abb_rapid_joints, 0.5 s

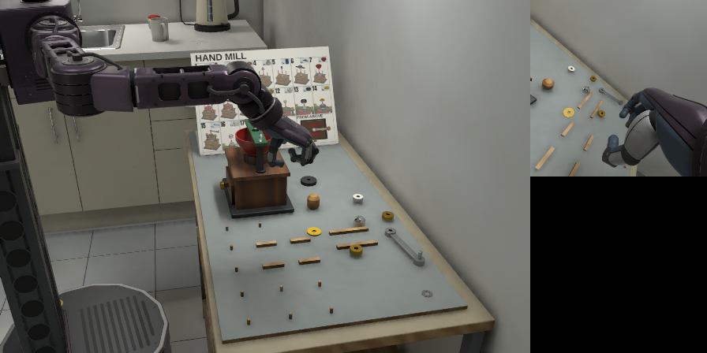R joints 86 91 -86 79 88 -53 4, 438 -566 213, 0 1 -100, 97 -25 -1, 18, tips 14 18 90, 14 61 91, 5 37 62, -8 34 55, -18 33 50. Torso joints 683. Base. Camera 44 -1359 656, 35 82 -46, 92 -39 0
MoveAbsJ [86.0,91.2,-86.3,79.5,88.2,-53.1,3.7], vmax, fine, tool0;
g_MoveTo 18.2;
Set_thumb [14.2,17.9,90.1];
Set_index [14.3,60.9,90.9];
Set_middle [5.2,36.5,62.0];
Set_ring [-7.9,33.6,54.9];
Set_little [-17.8,32.7,49.9];
Set_torso [682.7];
Set_base [0.0,0.0,0.0];

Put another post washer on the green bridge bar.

MoveAbsJ [86.0,91.2,-86.3,79.6,88.1,-53.1,3.9], vmax, fine, tool0;
g_MoveTo 18.4;
Set_thumb [14.2,17.7,90.1];
Set_index [14.2,60.9,90.9];
Set_middle [5.3,36.6,62.1];
Set_little [-17.7,32.7,50.0];
Set_base [-19.7,-134.9,7.4];
